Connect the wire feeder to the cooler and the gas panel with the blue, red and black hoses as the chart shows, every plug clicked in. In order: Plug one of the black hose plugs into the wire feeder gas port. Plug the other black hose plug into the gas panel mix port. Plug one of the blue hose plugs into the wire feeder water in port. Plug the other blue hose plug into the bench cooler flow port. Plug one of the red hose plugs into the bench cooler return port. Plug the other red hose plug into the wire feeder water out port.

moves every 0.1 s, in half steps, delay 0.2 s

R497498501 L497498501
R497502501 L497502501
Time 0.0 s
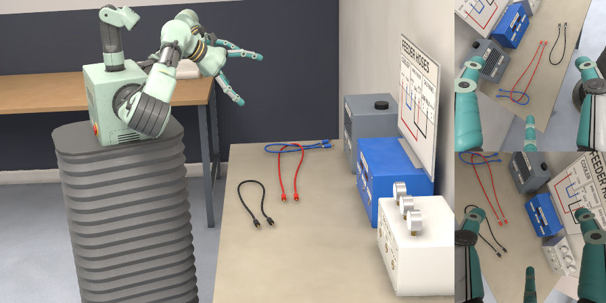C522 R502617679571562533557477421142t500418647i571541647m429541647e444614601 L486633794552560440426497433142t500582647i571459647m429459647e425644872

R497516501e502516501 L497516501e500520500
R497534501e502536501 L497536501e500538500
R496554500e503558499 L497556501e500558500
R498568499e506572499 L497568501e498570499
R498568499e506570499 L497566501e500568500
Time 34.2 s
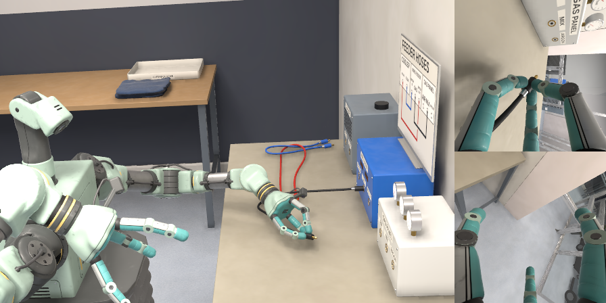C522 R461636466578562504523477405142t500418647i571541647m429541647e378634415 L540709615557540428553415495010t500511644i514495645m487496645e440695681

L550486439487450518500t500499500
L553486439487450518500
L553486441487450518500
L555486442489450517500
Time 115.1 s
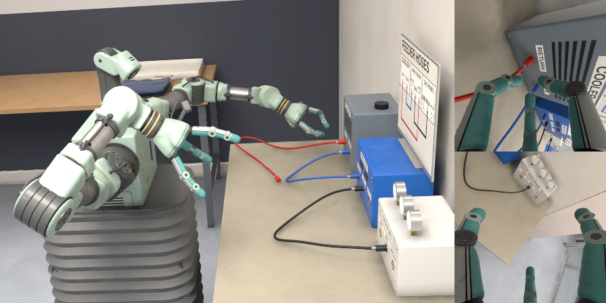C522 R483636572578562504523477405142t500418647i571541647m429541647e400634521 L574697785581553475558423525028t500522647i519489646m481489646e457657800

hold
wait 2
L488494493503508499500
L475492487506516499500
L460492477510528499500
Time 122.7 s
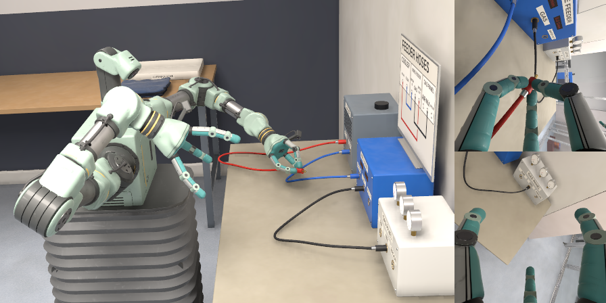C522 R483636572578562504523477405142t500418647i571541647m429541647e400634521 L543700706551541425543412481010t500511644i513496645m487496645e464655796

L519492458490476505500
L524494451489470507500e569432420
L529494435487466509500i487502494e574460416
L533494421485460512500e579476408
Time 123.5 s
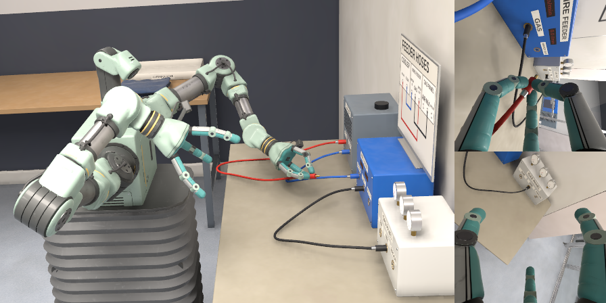C522 R483636572578562504523477405142t500418647i571541647m429541647e400634521 L551698687569535436551414508010t500511644i513496645m487496645e486633774

L534492408490454524500e563512388
L535496411490456524500
L536502416491460522500
L542512429493466519500t500498499
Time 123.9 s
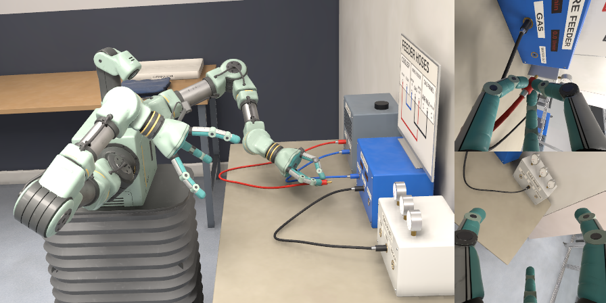C522 R483637572578562504523477405142t500418647i571541647m429541647e400634521 L558697673578539450556421525010t500511644i513496645m487496645e496634758

L546522446493474515500m512503494
L549532467
L548538483
L546540494499496502500
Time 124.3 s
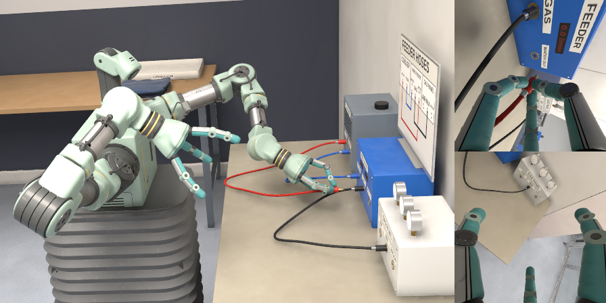C522 R483637572578562504523477405142t500418647i571541647m429541647e400634521 L564699662581545464558428539010t500511644i513496645m487496645e503635742

L543538499
L532528501
hold
L506506501
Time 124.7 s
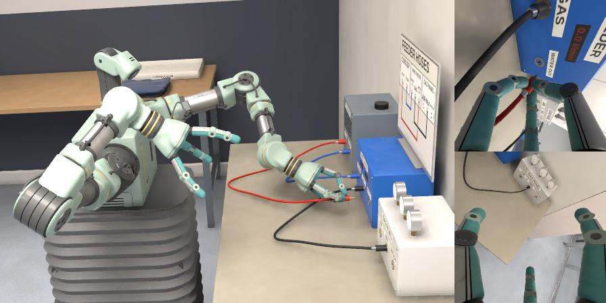C522 R483637572578562504523477405142t500418647i571541647m429541647e400633521 L572705659582547466558430542010t500511644i513496645m487496645e506640737

hold
hold
hold
Li486502493
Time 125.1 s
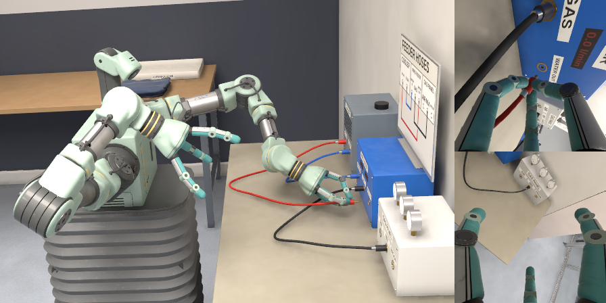C522 R483637572578562504523477405142t500418647i571541647m429541647e400634521 L574707659582547466558430542010t500511644i513496645m487496645e506642736

Lt500499500
hold
L498498503
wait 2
L513496501499498502500
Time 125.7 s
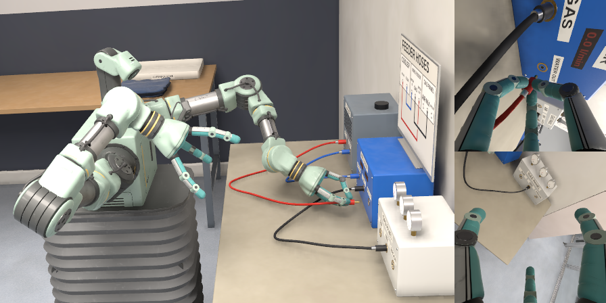C522 R483637572578562504523477405142t500418647i571541647m429541647e400634521 L574708660582547466557430542010t500511645i513496645m487496645e506642736

L527496498499496502500t500494497i481505489m518506490
L537496497t500491496i478506487m520508488
L534496498500496500500i478507486m521508487
L528498501t500493496
L521498501i477507486
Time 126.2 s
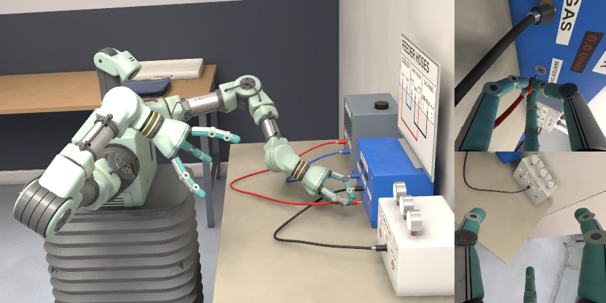C522 R483637572578562504523477405142t500418647i571541647m429541647e400634521 L577708659582547467558430543009t500511644i513496645m487496645e507642734

L518498502
L516498501i477506486
L516496501e503514495
L516498501t500494497e503520499
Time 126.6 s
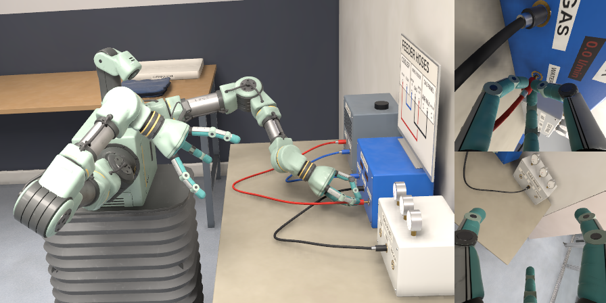C522 R483637572578562504523477405142t500418647i571541647m429541647e400634521 L582708659582547468557430544008t500510644i513496645m487496644e507643732

Le503518499
L512498503
hold
hold
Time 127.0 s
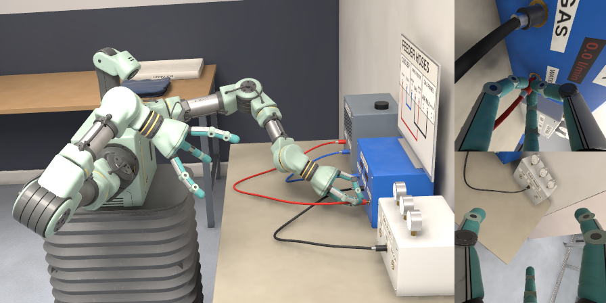C522 R483636572578562504523477405142t500418647i571541647m429541647e400634521 L583708659582547468557430544008t500509644i513496645m487496644e507645732

hold
L502496504t500497499i488503494m511504495
L498496503t500499500i499500500m501500500
L497496505t500502500i501499500m499499500
L493498503t500503500i502499500m498499500
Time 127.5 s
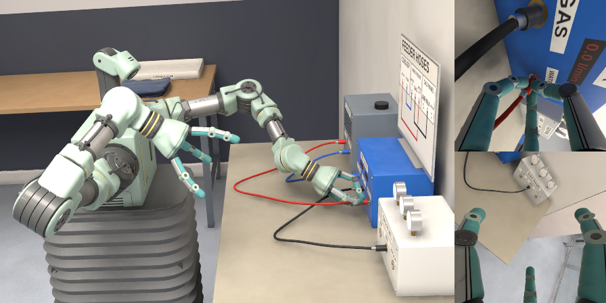C522 R483637572578562504523477405142t500418647i571541647m429541647e400634521 L584708659582547468557430543008t500509644i513495645m487496644e507645732

L489498503t500503500
L484500499
L479502499
L480504497
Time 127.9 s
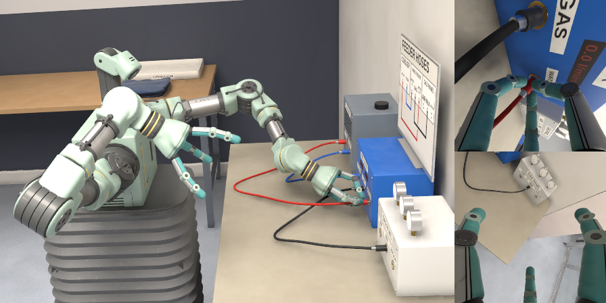C522 R483637572578562504523477405142t500418647i571541647m429541647e400634521 L583708659582547468557430544014t500512644i516494645m485495645e507645733

L485504498
L489502498m501500500
hold
Lt500505502i498498501m502498502
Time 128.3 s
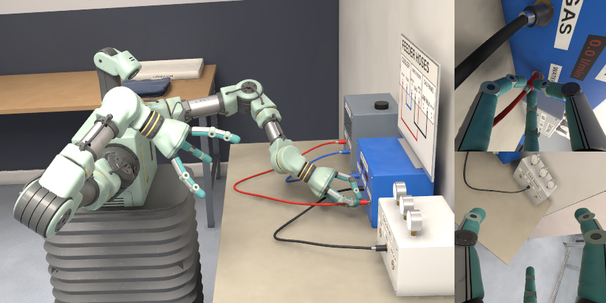C522 R483637572578562504523477405142t500418647i571541647m429541647e400634521 L581708659582547468557430544015t500513644i516494645m485494645e507646733

Li497499501m502498502
Li497499501m503499501
Li496501501m504502500
Li496502500m504502500
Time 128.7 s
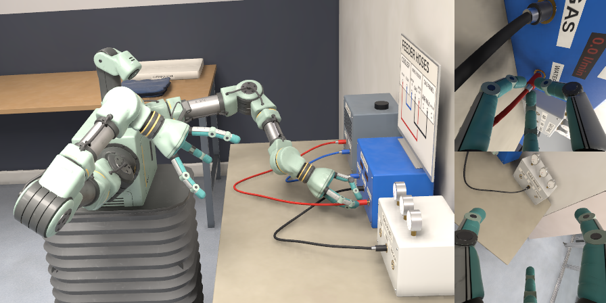C522 R483637572578562504523477405142t500418647i571541647m429541647e400634521 L580709658582547468557430544017t500517646i515493646m486493646e507646733

Li496502500m504502500
Li499500499m504502500
Lt500494498i491505495m508504495
Lt500487494i483510489m516509489
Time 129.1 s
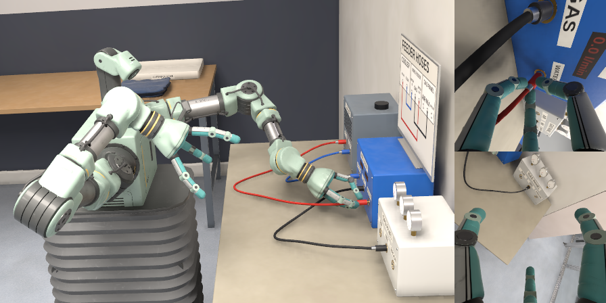C522 R483637572578562504523477405142t500418647i571541647m429541647e400634521 L580709658582547468557430544013t500519646i512493647m490494647e507646733

hold
Lt500487494i481510489m517510489
L503498502t500487494i481510488m517510488
L508498503
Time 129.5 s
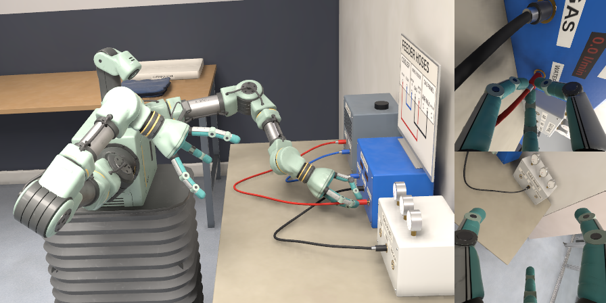C522 R483637572578562504523477405142t500418647i571541647m429541647e400634521 L580709658582547468557430544009t500516645i511495646m491495646e507646733

L513498501
L518498502t500485492i479512485m520511486
L522498502t500483491i477513483m522513484
L527498503t500482490i474515481m524514482
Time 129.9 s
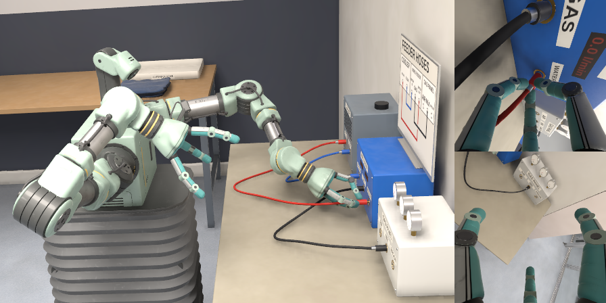C522 R483636572578562504523477405142t500418647i571541647m429541647e400634521 L581709658582547468557430544009t500515645i510494646m492495646e507646733

L528498504
L530498505
L528498504
hold
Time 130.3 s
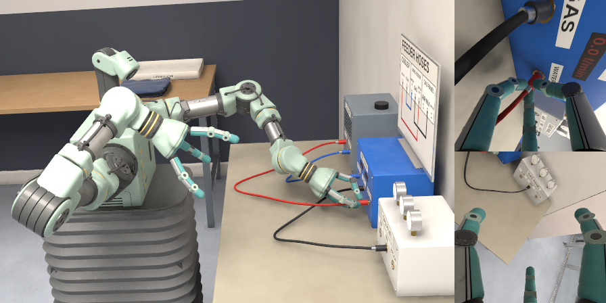C522 R482636572578562504523477405142t500418647i571541647m429541647e400633521 L582709658582548468558431543008t500513644i510493646m492493646e507646732

hold
hold
L508498505
L497498505
L494498506
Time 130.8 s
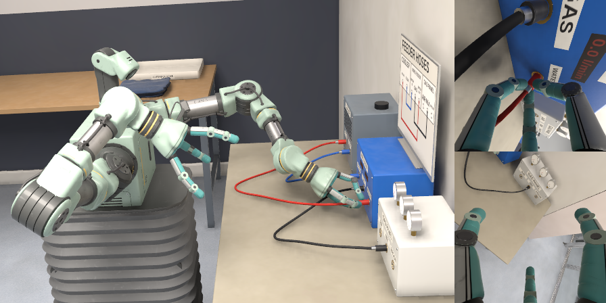C522 R482636572578562504523477405142t500418647i571541647m429541647e400633521 L583708658582548468558431543008t500513644i510493646m492493646e508646732

L491498506i475516481
L492498505t500490495i482511487m516511488
L495498504t500500499i497502496m501502496
Lt500507502i508496500m491496501
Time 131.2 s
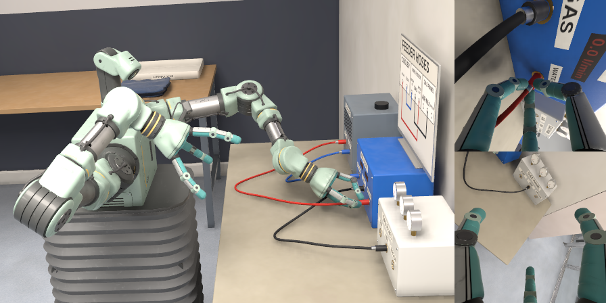C522 R483637572578562504523477405142t500418647i571541647m429541647e400633521 L582709658582547468557430544008t500514644i510494646m492494646e508646733

L494494506t500507502i509495501m489494501
L487482513t500507502i510494501m489494502
L478464519i505497501m494497501
L455450515t500501500i501499500m499499500
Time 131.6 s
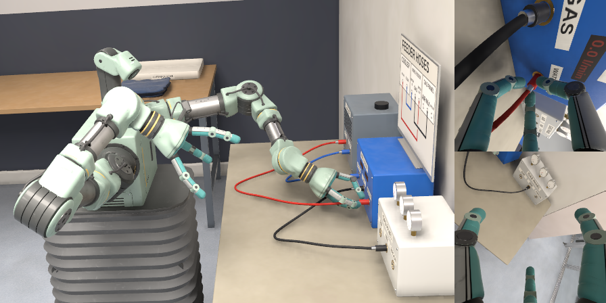C522 R483637572578562504523477405142t500418647i571541647m429541647e400634521 L582709659582547468557430544023t500521646i516490646m484490646e508646733

L436440507t500499500e486446522
L427444497
L434454492
L454470495
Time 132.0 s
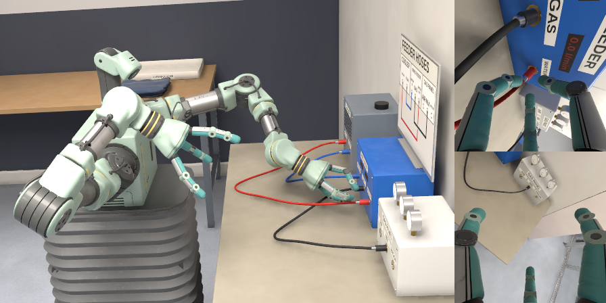C522 R483637572578562504523477405142t500418647i571541647m429541647e400634521 L577703660582547468557430544029t500523647i519489646m480488646e506641737

hold
hold
L494496501
hold
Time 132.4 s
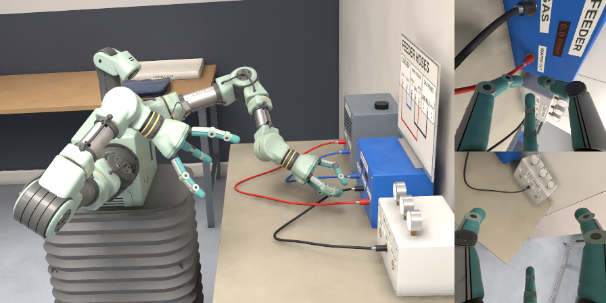C522 R483637572578562504523477405142t500418647i571541647m429541647e400634521 L569697659582547468557430544028t500522647i519489646m481488646e505636738

hold
L483484501504502500500t500505500i504498500m496498500
L467472503510504504500t500513500i511494500m489494500
L444450503517506506500t500513500i511494500m489494500
L426436505524506508500
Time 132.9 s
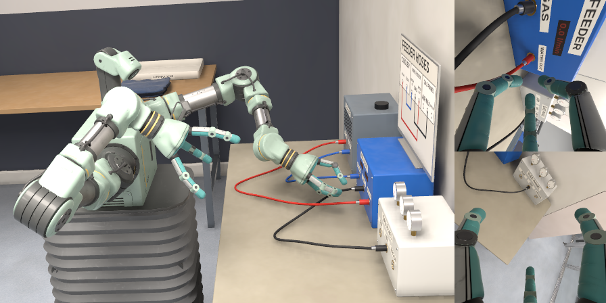C522 R483637572578562504523477405142t500418647i571541647m429541647e400634521 L568697659582548468557430543032t500524647i521488646m479488646e505635738

L410422505529506511500
L404418506532506513500
L404418506532508513500
L409424506530508512500
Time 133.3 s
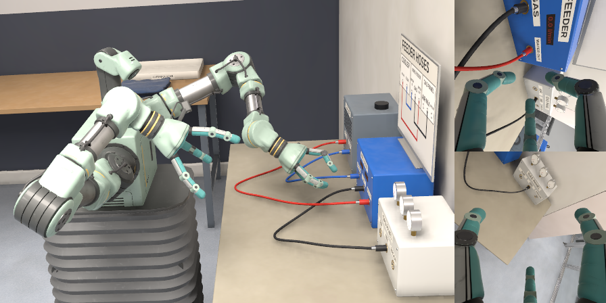C522 R483637572578562504523477405142t500418647i571541647m429541647e400634521 L557688659579554471561428533054t500536647i530482646m470482646e501623737

L423438506525506509500
L440452505519504507500
L463470503e468452480
hold
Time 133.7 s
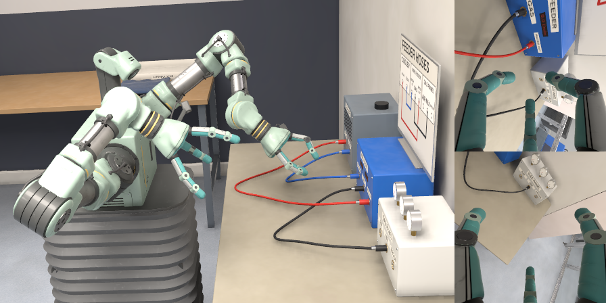C522 R483637572578562504523477405142t500418647i571541647m429541647e400634521 L544677660575562477566428520055t500536647i530482646m469482646e492604733

L492492502
hold
hold
hold
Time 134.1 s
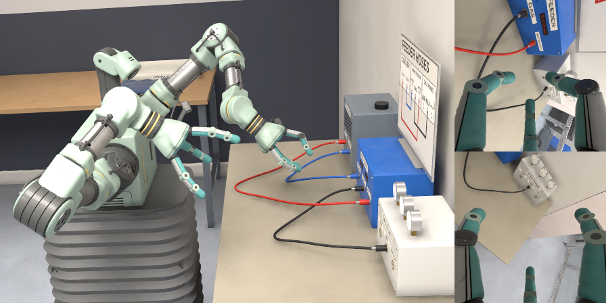C522 R483637572578562504523477405142t500418647i571541647m429541647e400633521 L541675660574564479568428517055t500536647i530482646m469482646e487598730

hold
hold
hold
hold
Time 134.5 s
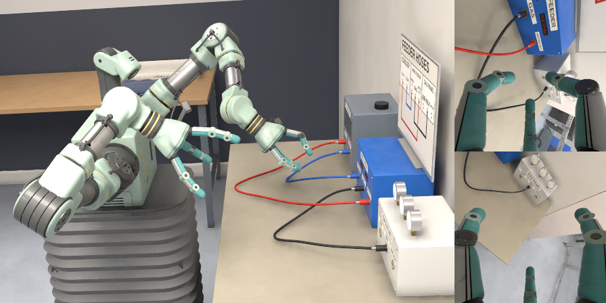C522 R483637572578562504523477405142t500418647i571541647m429541647e400634521 L541675660574564479568428517055t500536647i530482646m469482646e487598730

hold
hold
hold
hold
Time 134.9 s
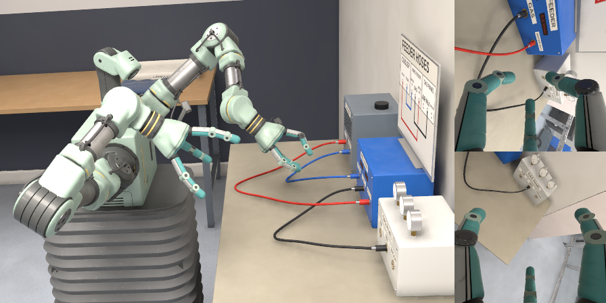C522 R483637572578562504523477405142t500418647i571541647m429541647e400634521 L541675660574564479568428517055t500536647i530482646m469482646e487598730

done
